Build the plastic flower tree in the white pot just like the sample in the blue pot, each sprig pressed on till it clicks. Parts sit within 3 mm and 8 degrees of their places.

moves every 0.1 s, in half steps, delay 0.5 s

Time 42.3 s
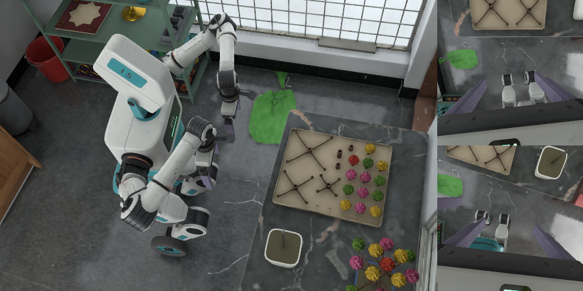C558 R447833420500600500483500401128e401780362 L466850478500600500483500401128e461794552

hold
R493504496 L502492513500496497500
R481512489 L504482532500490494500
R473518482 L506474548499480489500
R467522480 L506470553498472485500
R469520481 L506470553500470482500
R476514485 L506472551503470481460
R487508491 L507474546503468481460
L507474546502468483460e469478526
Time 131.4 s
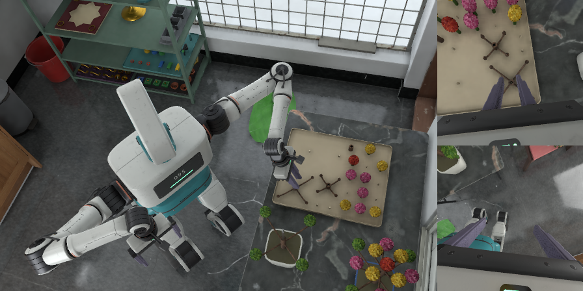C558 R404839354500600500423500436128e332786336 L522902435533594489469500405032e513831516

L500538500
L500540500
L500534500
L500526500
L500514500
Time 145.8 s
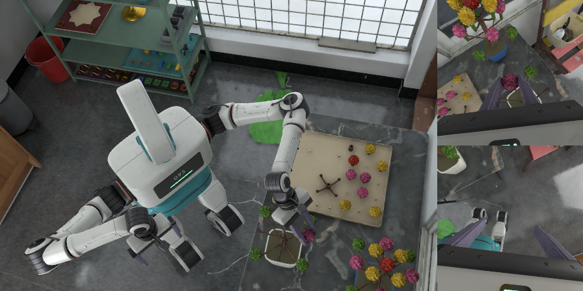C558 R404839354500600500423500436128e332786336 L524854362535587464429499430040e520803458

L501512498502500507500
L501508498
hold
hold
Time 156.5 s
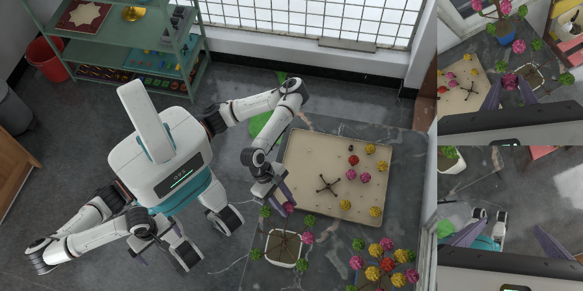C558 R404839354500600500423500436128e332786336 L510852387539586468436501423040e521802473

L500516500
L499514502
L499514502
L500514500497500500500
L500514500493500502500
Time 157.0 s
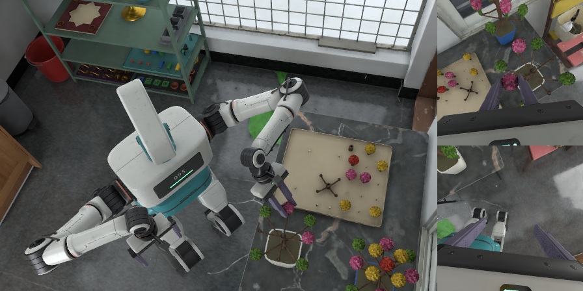C558 R404839354500600500423500436128e332786336 L510854387539586468436501423040e521803473

L500512503492502503500
hold
hold
hold
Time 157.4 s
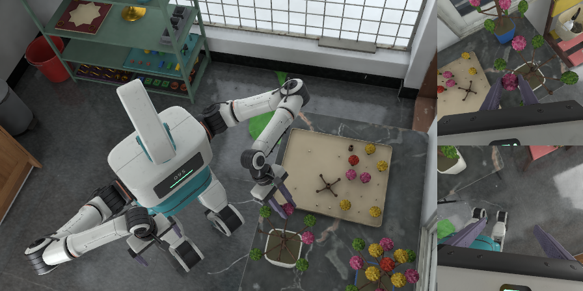C558 R404839354500600500423500436128e332786336 L510857387539586467436500423040e522804473

hold
L500508500497498500500
L500514500493498502500
L500518500493500502500
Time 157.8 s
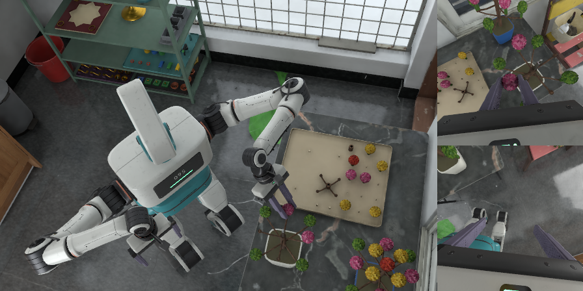C558 R404839354500600500423500436128e332786336 L510858387538585463435496424040e523806476

L500524500495502503500
L500526500
L498526499500500503500
hold
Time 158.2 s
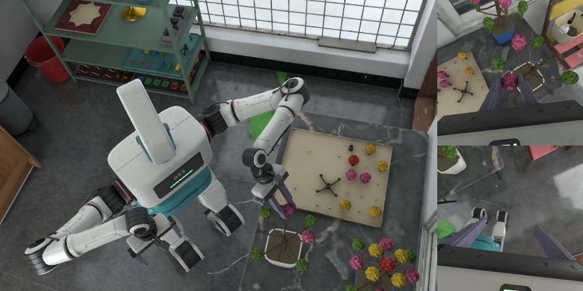C558 R404839354500600500423500436128e332786336 L510859387538584462436494424040e523807478

L498522499
L498512499509502502500
L498500499513500503500
L498490496521500497500
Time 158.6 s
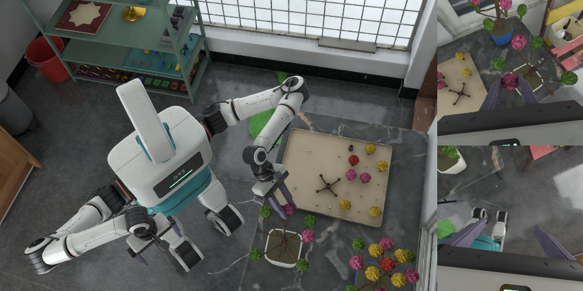C558 R404839354500600500423500436128e332786336 L510860388538582458436491424040e523809480

L498484493527500494500
L498488493518500495500
hold
L500500500500502500500
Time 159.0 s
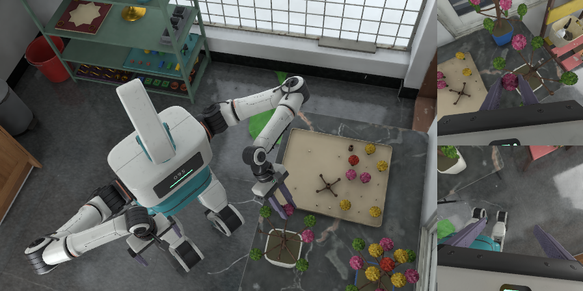C558 R404839354500600500423500436128e332786336 L510859387538584461436493424040e523808478

hold
hold
L502506501495500503500
L503510503488500508511
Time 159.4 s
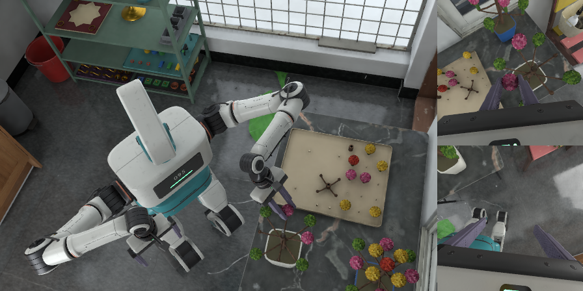C558 R404839354500600500423500436128e332786336 L509857386541587472436505424040e522803469

L503508503
hold
L500500500500500500500
hold
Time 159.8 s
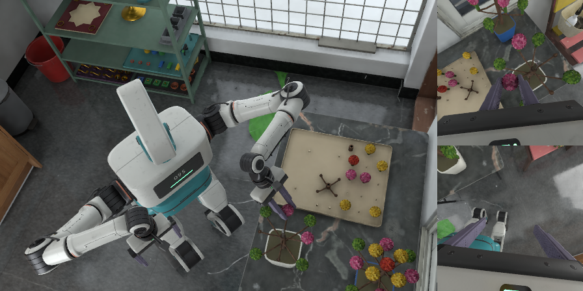C558 R404839353500600500423500436128e332786336 L510857387539587470435503424040e522804471

hold
hold
hold
L491480508
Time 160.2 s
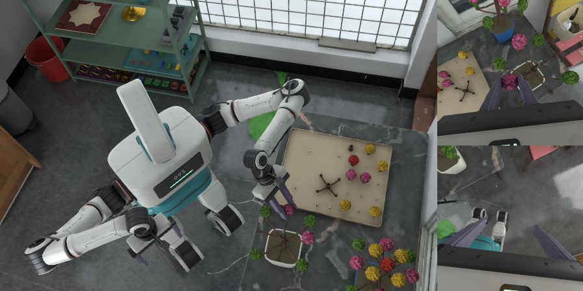C558 R404839353500600500423500436128e332786336 L510858387537587466435498424051e523806475

L484456521e491476513
L500446540500498500500
L527452558502496501500
L556474567503496503500
L577498567503494503500
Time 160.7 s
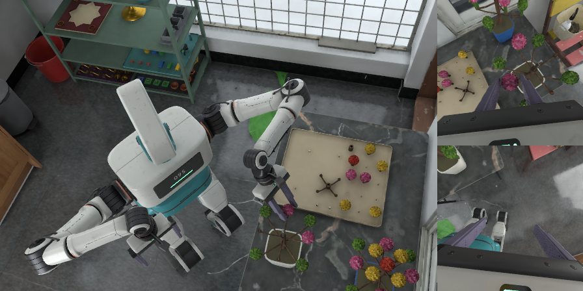C558 R404839354500600500423500436128e332786336 L509857388537587466435498424051e522805475

L587518565502492501500
L586528562503492500500
L586536559504492501500
L585540555504492501500
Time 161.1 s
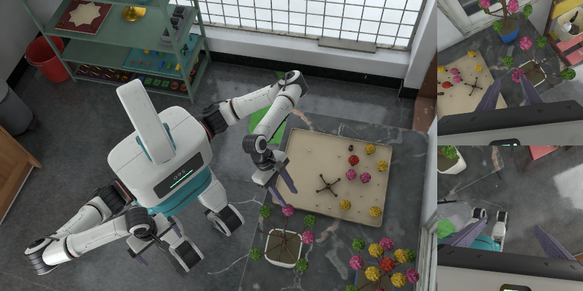C558 R404839354500600500423500436128e332786336 L514847399537587467437498423051e521806487

L582546555504492501500
L582550555503490503500
L580554551502490501500
L579558550503492500500
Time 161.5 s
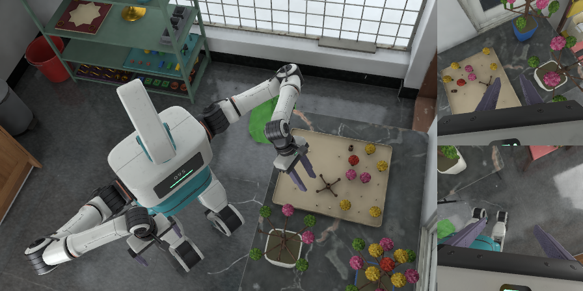C558 R404839354500600500423500436128e332786336 L533853413537588471441498419051e519818503

L577560549503492500500
L574564546502492501500
L571568543502494501500
L568572541503496500500
